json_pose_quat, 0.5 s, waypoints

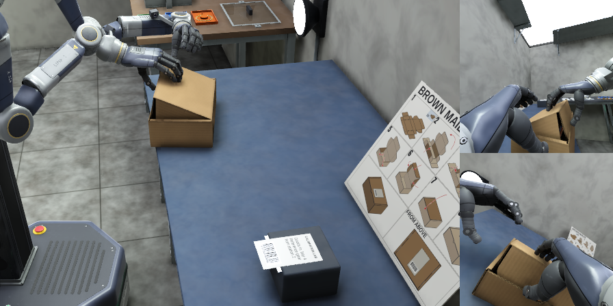R 443 37 937, 45 9 -89, 89 -2 45, 69, tips 15 6 125, 21 89 125, 4 90 125, -12 89 122, -28 85 110. L 473 154 965, -17 -88 -45, -51 47 -73, 83, tips 7 6 122, 21 -93 126, 3 -92 125, -12 -93 122, -27 -94 107. Base. Camera 618 -1388 1638, 0 83 -55, 100 0 0
{"right": {"position": [0.443, 0.037, 0.937], "rotation": [0.129, 0.688, 0.686, 0.196], "gripper": 0.069, "thumb": [0.015, 0.006, 0.125], "index": [0.021, 0.089, 0.125], "middle": [0.004, 0.090, 0.125], "ring": [-0.012, 0.089, 0.122], "little": [-0.028, 0.085, 0.110]}, "left": {"position": [0.473, 0.154, 0.965], "rotation": [0.207, 0.184, -0.831, 0.483], "gripper": 0.083, "thumb": [0.007, 0.006, 0.122], "index": [0.021, -0.093, 0.126], "middle": [0.003, -0.092, 0.125], "ring": [-0.012, -0.093, 0.122], "little": [-0.027, -0.094, 0.107]}, "base": [0.000, 0.000, 0.000]}

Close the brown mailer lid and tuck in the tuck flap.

{"right": {"position": [0.423, 0.037, 0.910], "rotation": [0.036, 0.708, 0.697, 0.105], "gripper": 0.073, "thumb": [0.015, 0.004, 0.125], "index": [0.021, 0.091, 0.125], "middle": [0.004, 0.092, 0.125], "ring": [-0.012, 0.091, 0.122], "little": [-0.027, 0.090, 0.109]}, "left": {"position": [0.473, 0.202, 1.004], "rotation": [0.206, 0.183, -0.831, 0.483], "gripper": 0.076, "thumb": [0.014, -0.001, 0.124], "index": [0.021, -0.092, 0.125], "middle": [0.003, -0.093, 0.125]}}
